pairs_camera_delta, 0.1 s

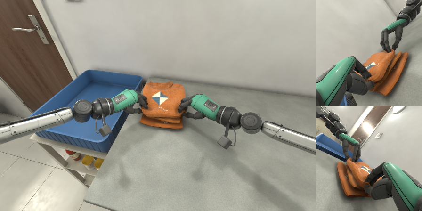R 96 27 536, -48 27 84, -58 -81 -7, 1, tips 15 41 123, 21 57 125, 4 57 126, -13 51 122, -27 53 109. L -57 13 560, 49 33 81, -65 75 9, 2, tips 13 -36 125, 16 -54 126, 5 -53 126, -12 -47 122, -28 -49 109. Base. Head 2 32. Camera 1237, -1 -72 -69

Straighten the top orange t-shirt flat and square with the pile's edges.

R: position x=+0 y=+0 z=+0 rotation rx=+0.0 ry=+0.0 rz=+0.0 grip=-1 thumb thumb_x=+2 thumb_y=+19 thumb_z=-9 index index_x=-1 index_y=-11 index_z=-4 middle middle_x=+0 middle_y=-7 middle_z=-3 ring ring_x=+0 ring_y=+0 ring_z=+0 little little_x=+0 little_y=+1 little_z=+0 | L: position x=+0 y=+2 z=+1 rotation rx=-0.1 ry=+0.0 rz=+0.0 grip=-2 thumb thumb_x=+4 thumb_y=-25 thumb_z=-11 index index_x=+3 index_y=+17 index_z=-7 middle middle_x=+0 middle_y=+9 middle_z=-5 ring ring_x=+0 ring_y=+0 ring_z=+0 little little_x=+0 little_y=+0 little_z=+0 | base forward=+0 left=+0 turn_left=+0.0 | head pan=+0.2 tilt=+0.1
